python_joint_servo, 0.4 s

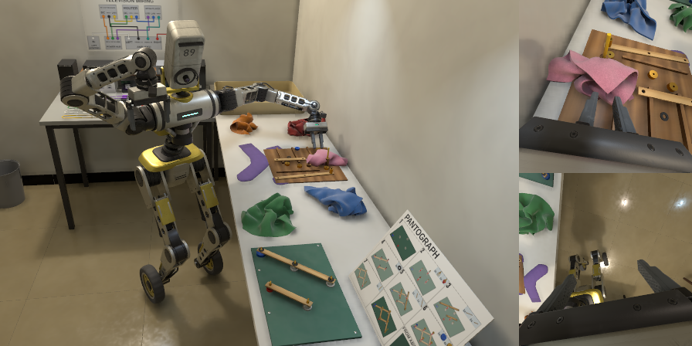R joints 157 50 -116 95 -46 115 -135, 331 -269 421, 0 0 -100, 0 -100 0, 110. L joints 110 117 -116 72 -50 68 96, 264 632 58, 63 -33 -71, -47 -88 0, 27. Torso joints 339. Base. Camera 1547 -787 999, -67 55 -51, 61 79 5
right.servo_j([2.739, 0.871, -2.021, 1.651, -0.809, 1.999, -2.363])
right.gripper.move(0.110)
left.servo_j([1.914, 2.047, -2.033, 1.257, -0.872, 1.193, 1.672])
left.gripper.move(0.027)
torso.move(0.339)
base.move(0.000, 0.000, 0.000)

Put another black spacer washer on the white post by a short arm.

right.servo_j([2.740, 0.869, -2.020, 1.646, -0.808, 2.002, -2.364])
left.servo_j([1.969, 2.031, -2.104, 1.287, -0.856, 1.134, 1.692])
torso.move(0.338)
